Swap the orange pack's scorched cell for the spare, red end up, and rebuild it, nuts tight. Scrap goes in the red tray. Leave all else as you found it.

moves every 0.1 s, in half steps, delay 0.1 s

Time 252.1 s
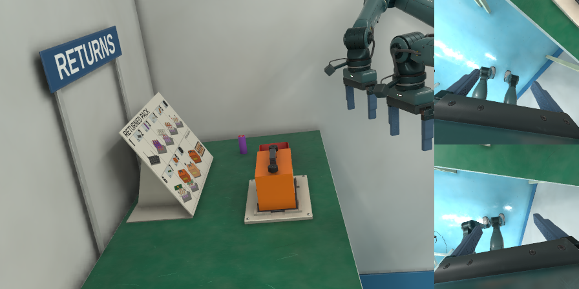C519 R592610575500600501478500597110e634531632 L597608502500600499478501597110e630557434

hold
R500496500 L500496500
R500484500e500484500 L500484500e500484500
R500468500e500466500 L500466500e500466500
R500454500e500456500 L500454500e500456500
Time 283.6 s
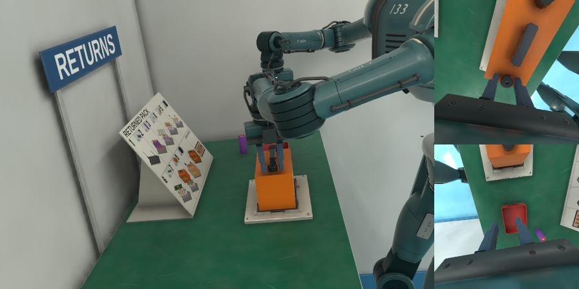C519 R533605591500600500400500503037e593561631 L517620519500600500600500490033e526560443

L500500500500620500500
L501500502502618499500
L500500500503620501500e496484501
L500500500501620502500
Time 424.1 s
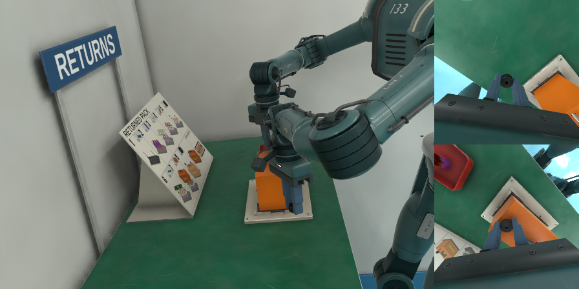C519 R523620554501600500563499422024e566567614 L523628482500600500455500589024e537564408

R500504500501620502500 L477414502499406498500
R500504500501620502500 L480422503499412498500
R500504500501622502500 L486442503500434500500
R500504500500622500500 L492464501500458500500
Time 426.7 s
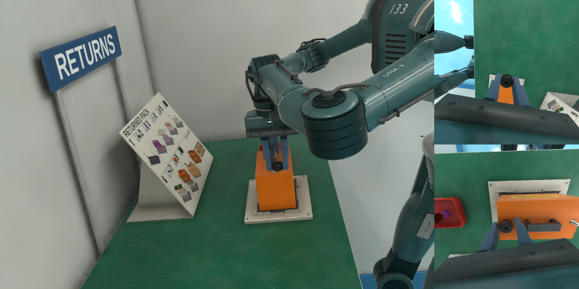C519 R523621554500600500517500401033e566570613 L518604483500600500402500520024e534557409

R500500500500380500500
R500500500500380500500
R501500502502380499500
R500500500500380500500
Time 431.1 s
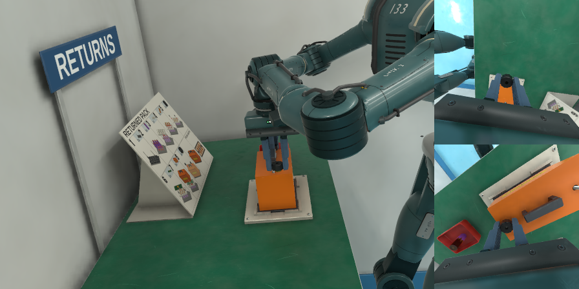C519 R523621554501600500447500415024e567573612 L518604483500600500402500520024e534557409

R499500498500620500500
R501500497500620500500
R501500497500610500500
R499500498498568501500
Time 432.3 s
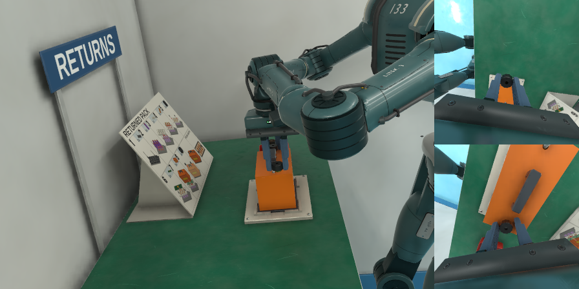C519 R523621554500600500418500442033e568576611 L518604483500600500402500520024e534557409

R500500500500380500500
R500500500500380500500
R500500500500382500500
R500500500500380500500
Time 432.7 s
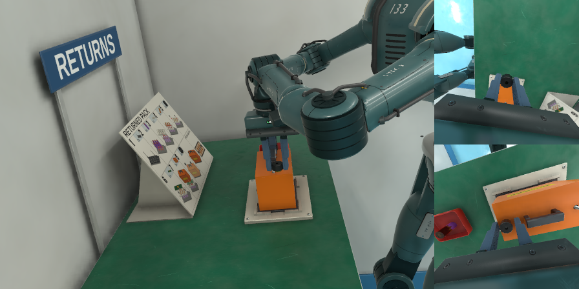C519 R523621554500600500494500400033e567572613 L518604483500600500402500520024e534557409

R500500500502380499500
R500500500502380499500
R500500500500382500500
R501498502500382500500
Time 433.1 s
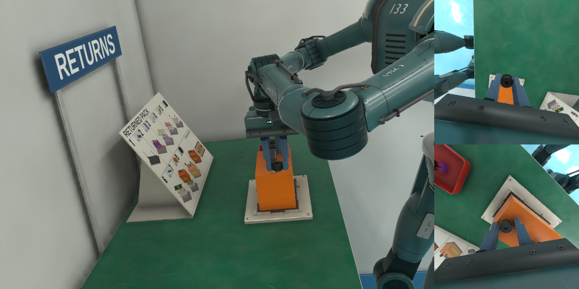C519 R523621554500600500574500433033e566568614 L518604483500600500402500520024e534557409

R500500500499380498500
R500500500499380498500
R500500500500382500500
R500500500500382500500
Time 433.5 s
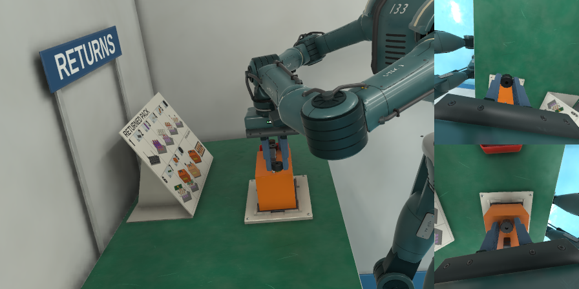C519 R523621554500600500600500505033e565564615 L518604483500600500402500520024e534557409

R500500500502380499500
R498500501502380499500
R500500500500380500500
R500500500500380500500
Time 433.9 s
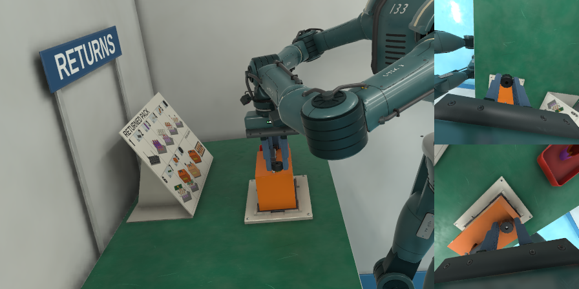C519 R523621554500600500549500587033e564561615 L518604483500600500402500520024e534557409

R500500500502380499500
R500500500502382499500
R500500500501390497500
R500500500499430498500
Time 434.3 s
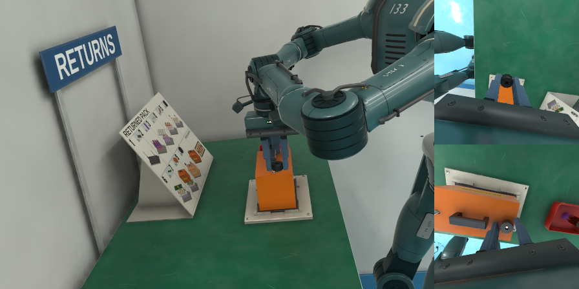C519 R523621554500600500464500593033e563559615 L518604483500600500402500520024e534557409

R500498500500474500500
hold
R500500500
R500502500500500500484
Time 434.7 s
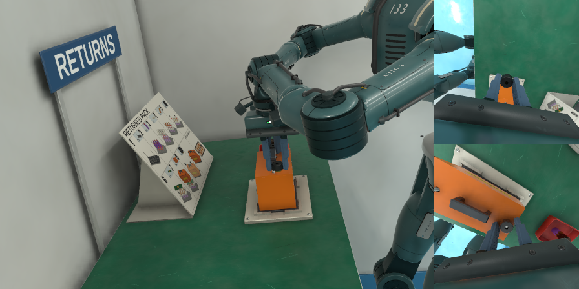C519 R523621554500600500445500583033e563558615 L518604483500600500402500520024e534557409

hold
R500500500
hold
R500500500500510500500
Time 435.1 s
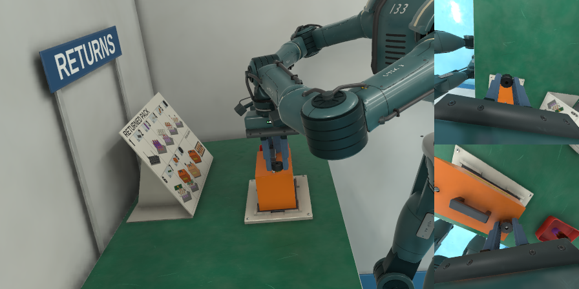C519 R523621554500600500445500583025e563558615 L518604483500600500402500520024e534557409

R500500500500550500500
R500500500500594500490e500502500
R500500500498614501500
R500500500499618503500
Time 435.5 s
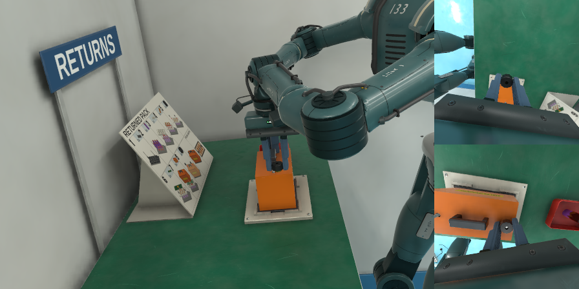C519 R523621554501600500489500599025e563558615 L518604483500600500402500520024e534557409

R500500500499620503500
R500500500498620501500
R500500500498620501500
R500500500498620501500
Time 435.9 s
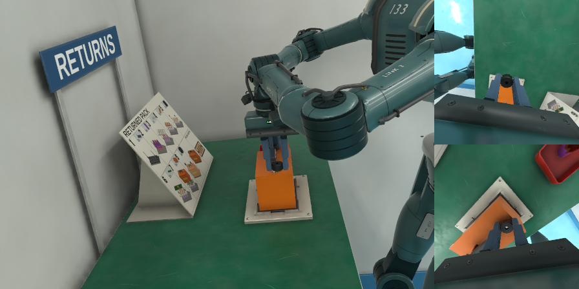C519 R523621554500600500571500571025e564561615 L518604483500600500402500520024e534557409

R499500498499620503500
R499500498499620503500
R499500498499620503500
R499500498499618503500
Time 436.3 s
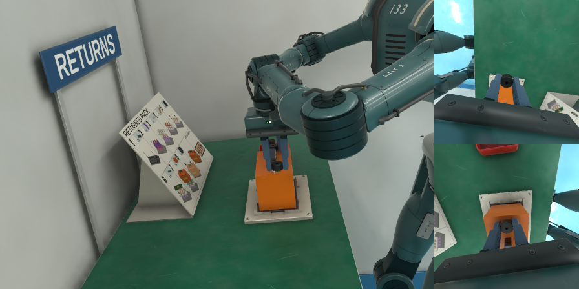C519 R523621554501600500599499489025e565564614 L518604483500600500402500520024e534557409

R499500498499618503500
R499500498499620503500
R499500498501620502500e504510499
R499500498501620502500
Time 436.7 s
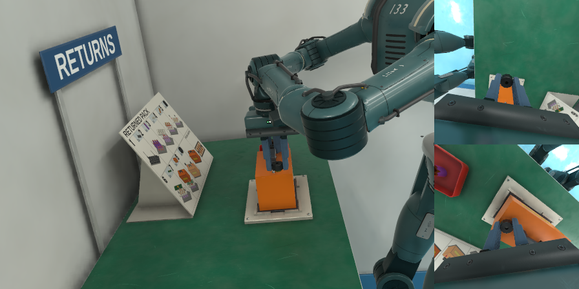C519 R523621554501600500553499415025e566568614 L518604483500600500402500520024e534557409

R499500498501620502500
R499500498501620502500
R499500498501618502500
R499500498501618502500
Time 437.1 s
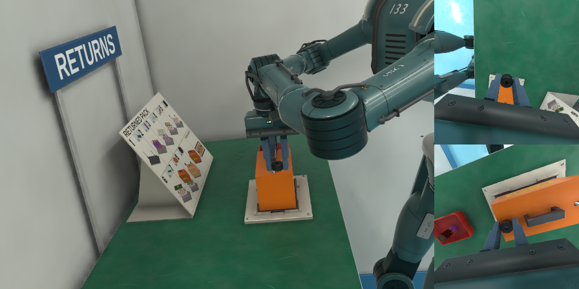C519 R523621554501600499467500406025e567571613 L518604483500600500402500520024e534557409

R499500498501620502500
R499500498501620502500
R499500498500618500500
R499500498500610500500
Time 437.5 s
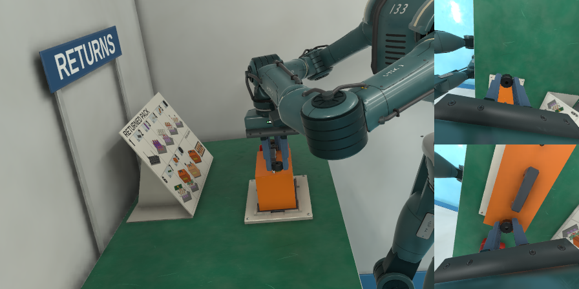C519 R523621554500600500406500466025e568576611 L518604483500600500402500520024e534557409

R499500498500570500500
R499500498500526500500
hold
hold
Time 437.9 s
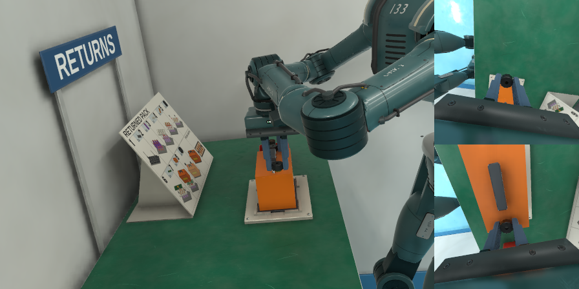C519 R523621554500600500400500509025e569579610 L518604483500600500402500520024e534557409

R499500498500448500510
R499500498500398500508
R500500500500380500500
R501500502500380500500
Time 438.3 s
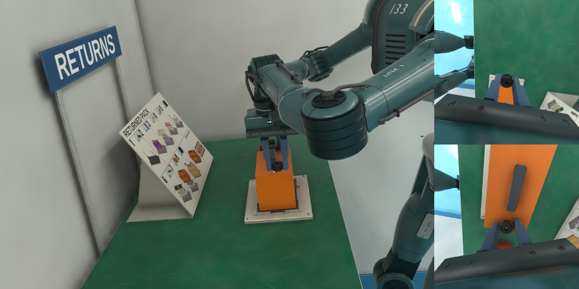C519 R523621554500600500408500462033e568577611 L518604483500600500402500520024e534557409

R500498500500382500500
R500500500502382499500
R500500500502380499500
R500500500500380500500
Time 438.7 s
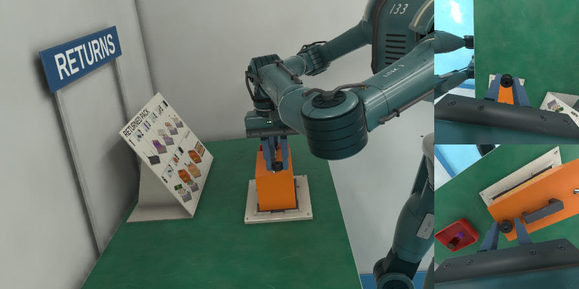C519 R523621554500600500472500404033e567573612 L518604483500600500402500520024e534557409

R500500500500380500500
R500500500500380500500
R500500500500380500500
R501500502500380500500
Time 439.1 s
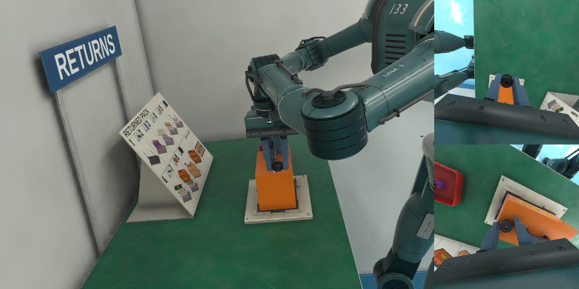C519 R523621553500600500558500418033e566569614 L518604483500600500402500520024e534557409

R501500502500382500500
R500500500501382497500
R500500500502380499500
R499500498500380500500
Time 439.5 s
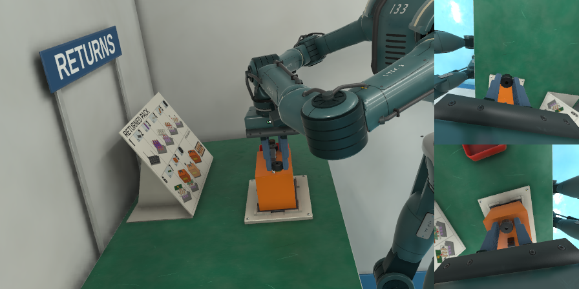C519 R523621554500600500600500493033e565565614 L518604483500600500402500520024e534557409

R500500500500380500500
R498500501502380499500
R500500500501380497500
R500500500501382497500
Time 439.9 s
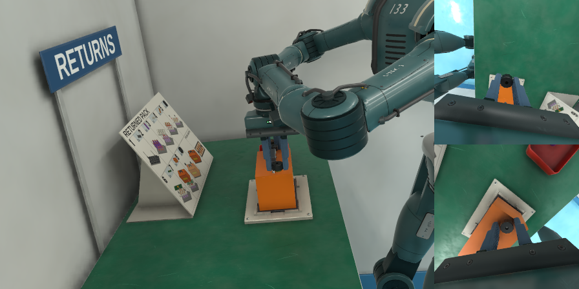C519 R523621554500600500567500574033e564562615 L518604483500600500402500520024e534557409

R500498500500382500500
R500500500500380500500
R500500500500380500500
R501500502501388497500
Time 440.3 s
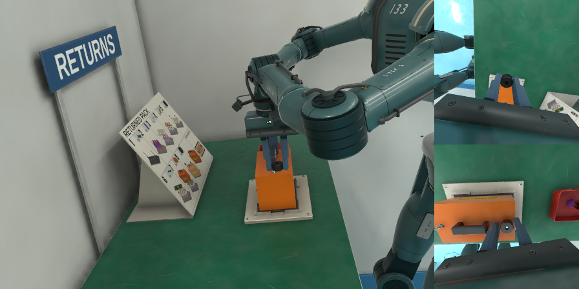C519 R523621553500600500495500600033e563559615 L518604483500600500402500520024e534557409

R501500502502430499500
R500500500500476500500
hold
hold
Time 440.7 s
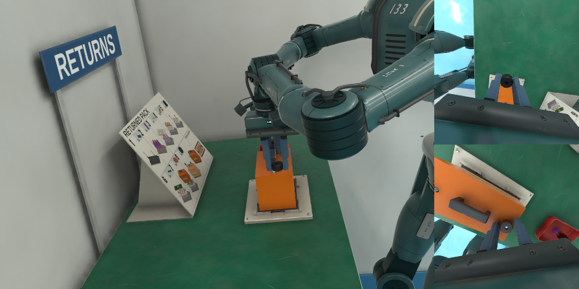C519 R523621554500600500445500583033e563558615 L518604483500600500402500520024e534557409

R500500500500500500484
hold
hold
hold
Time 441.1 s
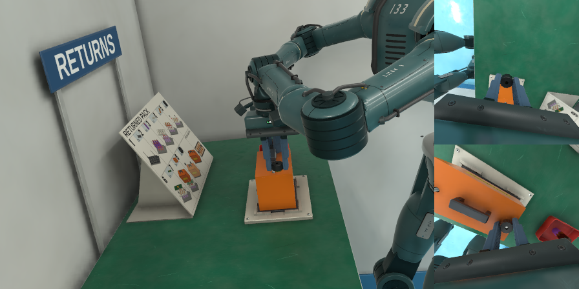C519 R523621554500600500445500583025e563558615 L518604483500600500402500520024e534557409

R500500500500508500500
R500500500500550500500
R500500500500594500500e500502500
R500500500500614500500
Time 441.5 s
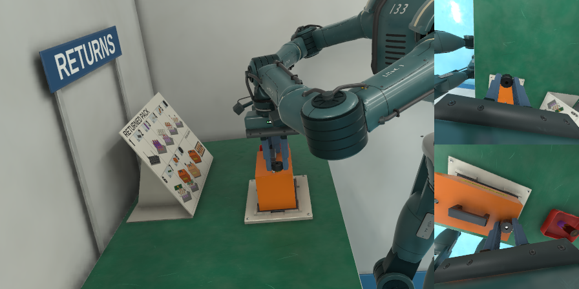C519 R523621554500600500468500595025e563558615 L518604483500600500402500520024e534557409

R500500500501620502500
R500500500501620502500
R500500500499620503500
R500500500499620503500
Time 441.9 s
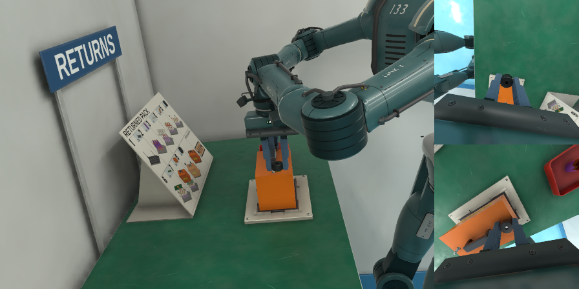C519 R523621554501600500544500590025e564560615 L518604483500600500402500520024e534557409

R500500500499620503500
R499500498499618503500
R499500498499620503500
R499500498499620503500
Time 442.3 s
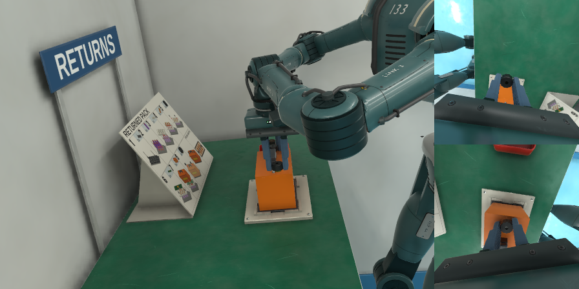C519 R523621554501600500597499522025e564564615 L518604483500600500402500520024e534557409

R499500498499620503500
R499500498499618503500
R499500498499618503500e504508499
R499500498499620503500
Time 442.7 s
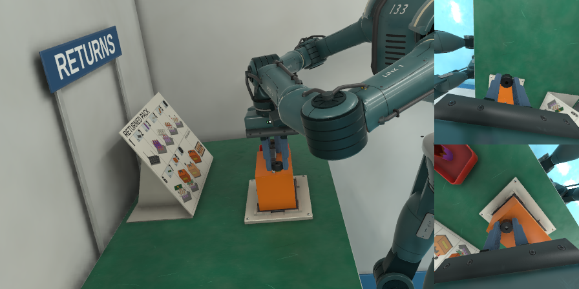C519 R523621554501600500571499430025e565567614 L518604483500600500402500520024e534557409

R499500498501620502500
R499500498501620502500
R499500498501620502500
R499500498501618502500
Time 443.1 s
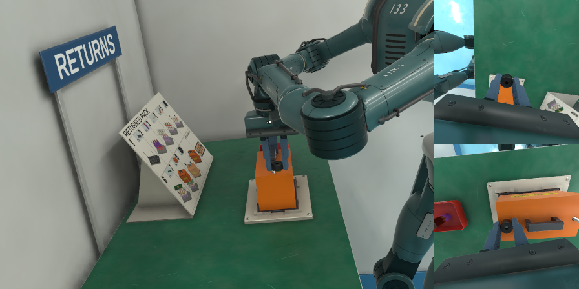C519 R523621554501600500489500401025e566570613 L518604483500600500402500520024e534557409

R499500498501620502500
R499500498501620502500
R499500498500620500500
R499500498498618501500
